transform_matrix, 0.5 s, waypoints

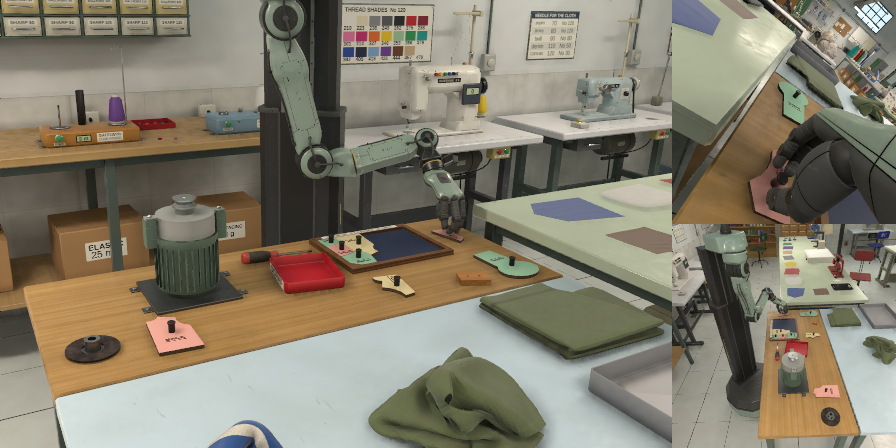R -5 484 32, 6 4 -100, 81 58 7, 26, tips 20 33 149, 31 78 150, 9 78 150, -13 49 80. Base. Camera 1929 602 679, -92 -22 -32, -24 97 2
matrix: -0.580 0.813 0.058 -0.005 0.815 0.578 0.038 0.484 -0.002 0.069 -0.998 0.032; gripper: 0.026; thumb: 0.020 0.033 0.149; index: 0.031 0.078 0.150; middle: 0.009 0.078 0.150; ring: -0.013 0.049 0.080
base: 0.000 0.000 0.000

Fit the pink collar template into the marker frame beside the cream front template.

matrix: -0.580 0.813 0.057 -0.005 0.815 0.579 0.040 0.484 0.000 0.069 -0.998 0.031; gripper: 0.015; thumb: 0.019 0.038 0.149; index: 0.031 0.074 0.150; middle: 0.009 0.072 0.150; ring: -0.013 0.049 0.079
